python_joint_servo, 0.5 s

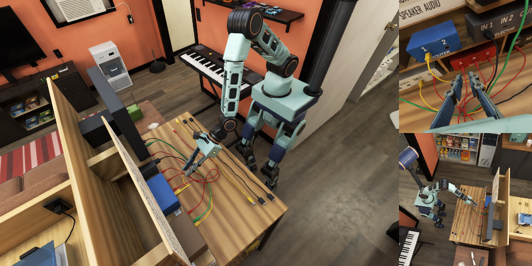R joints 2 41 14 121 33 -35 -24, 641 41 138, 75 -10 -65, -14 -99 0, 21. Torso joints 429. Base. Camera 800 487 889, -32 -58 -74, -80 59 -11
arm.servo_j([0.041, 0.714, 0.245, 2.103, 0.568, -0.615, -0.418])
arm.gripper.move(0.021)
torso.move(0.429)
base.move(0.000, 0.000, 0.000)

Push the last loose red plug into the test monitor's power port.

arm.servo_j([-0.165, 0.447, 0.221, 2.335, 1.167, -0.738, -0.514])
